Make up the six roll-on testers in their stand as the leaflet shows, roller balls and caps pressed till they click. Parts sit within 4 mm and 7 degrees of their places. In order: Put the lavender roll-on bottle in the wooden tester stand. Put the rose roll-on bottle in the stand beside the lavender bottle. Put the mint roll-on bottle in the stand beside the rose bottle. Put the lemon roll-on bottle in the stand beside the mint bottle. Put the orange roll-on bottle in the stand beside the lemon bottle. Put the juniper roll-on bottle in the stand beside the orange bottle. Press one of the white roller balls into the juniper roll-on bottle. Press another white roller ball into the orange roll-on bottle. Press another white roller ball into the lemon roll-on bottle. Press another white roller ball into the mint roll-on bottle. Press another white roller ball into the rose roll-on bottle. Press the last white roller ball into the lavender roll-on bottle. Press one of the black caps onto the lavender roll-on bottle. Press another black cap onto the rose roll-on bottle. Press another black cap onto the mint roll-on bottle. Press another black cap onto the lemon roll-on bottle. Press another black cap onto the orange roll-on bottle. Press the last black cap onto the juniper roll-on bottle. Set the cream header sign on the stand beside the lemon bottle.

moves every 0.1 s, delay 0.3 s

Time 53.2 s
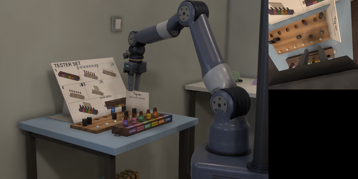C509 R499576693492600506563500578034e554495630

R472520517501499501500
R481523512
R491519506
R498514502
R501506499
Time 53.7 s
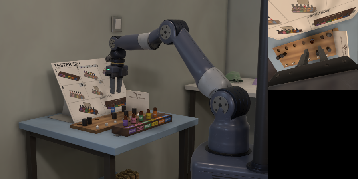C509 R480584705493600506562500579034e540512641

hold
hold
R501499500
hold
hold
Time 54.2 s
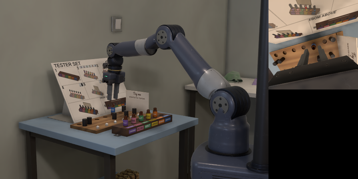C509 R478589706492599506562500579034e539513642

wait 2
R501509499
R501519500
R501523500
R501522500
R500518499
R501512499
R501505499
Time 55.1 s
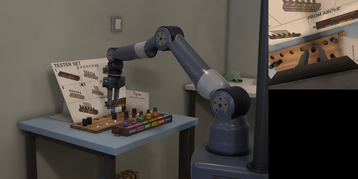C509 R478597706492599506561500579034e538516643

R501501500
hold
R501499500500500500466
hold
hold
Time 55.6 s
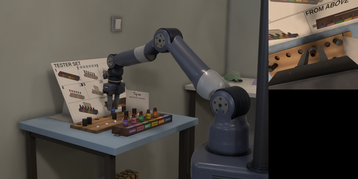C509 R478602706492599506561500579034e538517644

hold
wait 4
R501498499
hold
hold
hold
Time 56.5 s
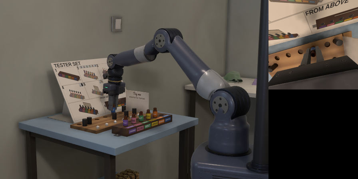C509 R478602706492600506561500579019e538517644

R501489500
R502478499
R509468497
R518465494
R529467489500501500500
R538472486
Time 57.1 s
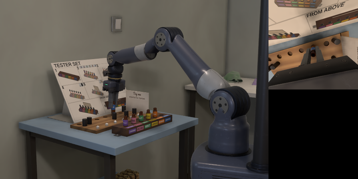C509 R479596706492599506561500579019e540513642

R543479485
R545484484
R546488483499501500500
R547492483
R547497483
